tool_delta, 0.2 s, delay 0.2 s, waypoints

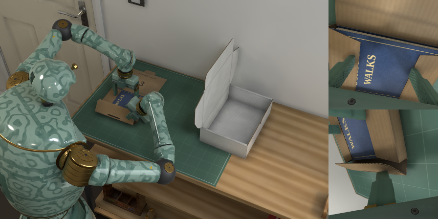R -184 1395 1294, -53 77 36, 68 64 -36, 0. L -208 1408 1430, -6 99 -10, 89 1 -45, 97. Base. Camera 2269, -2 72 69, 100 2 0

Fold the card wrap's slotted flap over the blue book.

R541503499517501511500 L499498512500498500499 B500500500
